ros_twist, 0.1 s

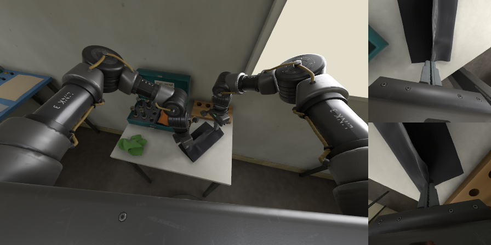R 550 -140 54, -12 -5 -99, 84 52 -13, 2. L 417 23 66, -7 -14 -99, -84 -52 14, 2. Base. Head 5 55. Camera 122 6 692, 57 5 -82, 9 -100 0

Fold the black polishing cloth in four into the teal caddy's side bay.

right_twist: {linear: {x: 0.033, y: 0.024, z: -0.045}, angular: {x: 0.04, y: -0.12, z: 0.00}}
right_gripper: {position: 0.000}
left_twist: {linear: {x: 0.034, y: 0.035, z: -0.056}, angular: {x: 0.00, y: 0.00, z: 0.00}}
left_gripper: {position: 0.001}
cmd_vel: {linear: {x: 0.000, y: 0.000}, angular: {z: 0.00}}
head: {pan: 0.00, tilt: 0.00}
